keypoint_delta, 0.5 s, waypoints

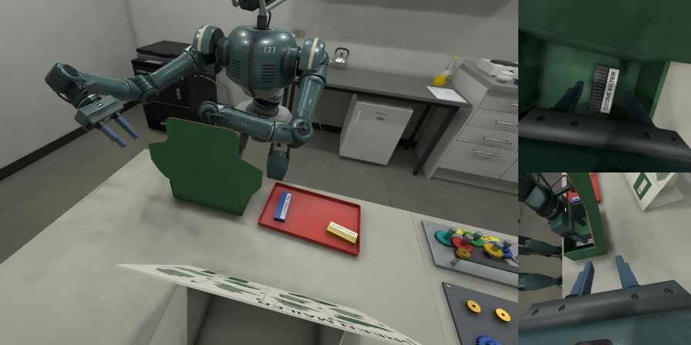R -357 378 592, 68 71 -21, -29 0 -96, 40. L -150 518 610, -8 96 -28, -95 1 30, 73. Base. Camera 1387, 4 63 77, 100 -6 0

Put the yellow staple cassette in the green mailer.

R500500500 L577457485515500474523498519 B500500500
